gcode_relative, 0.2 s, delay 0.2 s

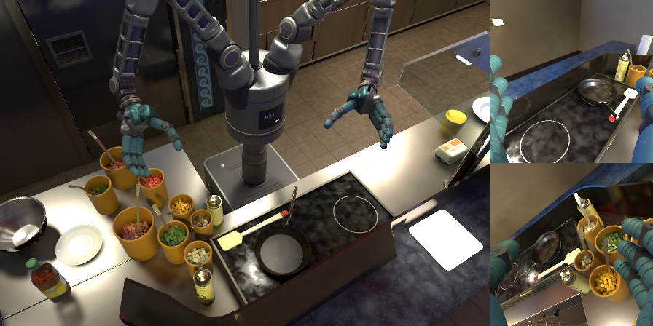R 411 -683 1279, 93 2 -37, -20 -81 -55, 158, tips 0 -99 232, 37 87 234, 0 87 234, -37 87 234. L 676 72 1286, 65 -76 -7, -76 -65 2, 202, tips 0 120 232, 37 -117 234, 0 -117 234, -37 -117 234. Camera 1389 -845 2359, -56 31 -77, 49 87 0

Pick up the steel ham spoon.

T1 G91 G1 X-8.6 Y-7.9 Z-9.1 A4.8 B1.2 C-5.8 S126.5
T1 M100 (thumb) 0.0 5.9 0.9
T1 M100 (index) 0.0 -7.0 0.0
T1 M100 (middle) 0.0 -7.0 0.0
T1 M100 (ring) 0.0 -7.0 0.0
